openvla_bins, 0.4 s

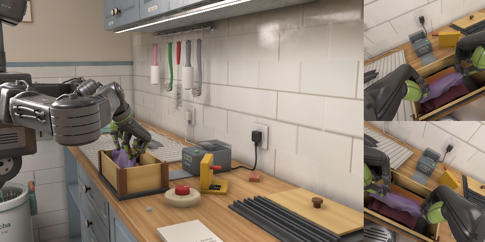R -154 110 1115, -22 92 32, 89 6 45, 0, tips 13 41 122, 17 55 124, 7 45 63, -10 43 56, -22 42 51. L -208 88 1221, 5 98 -17, -90 -3 -44, 0, tips 16 -37 125, 18 -51 125, 6 -45 63, -10 -43 56, -22 -42 51. Base. Camera 406, -1 -99 -17

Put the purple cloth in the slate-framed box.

134 133 131 130 129 121 0 128 128 128 128 128 128 128 128 128 128 128 128 128 128 128 133 132 131 132 130 120 0 128 128 128 128 128 128 128 128 128 128 128 128 128 128 128 128 128 128
